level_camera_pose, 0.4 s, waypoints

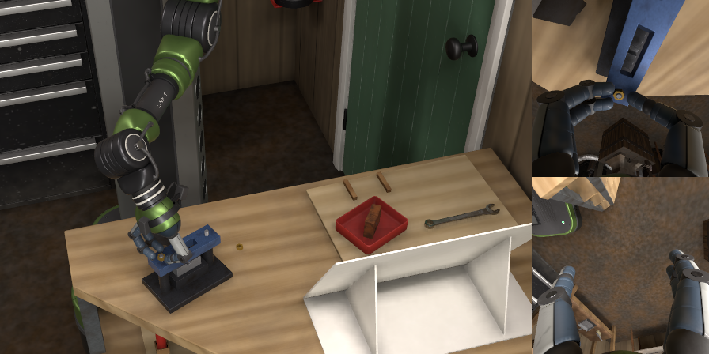R -561 1101 1056, 0 100 0, -8 0 -100, 126, tips 0 -75 146, 12 74 147, -12 74 147. L -192 1185 1072, -1 100 0, 81 1 -59, 16, tips 0 17 130, 12 -16 130, -12 -16 130. Base. Camera 1285, 0 67 74, 100 0 0
R360775514500600500492500400126t500500500i500500500m500500500 L452796518499600500581501441016t500500500i500500500m500500500 B500500500

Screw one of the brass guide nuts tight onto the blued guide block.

L452796518500600500591500540009t500495500i500504500m500505500
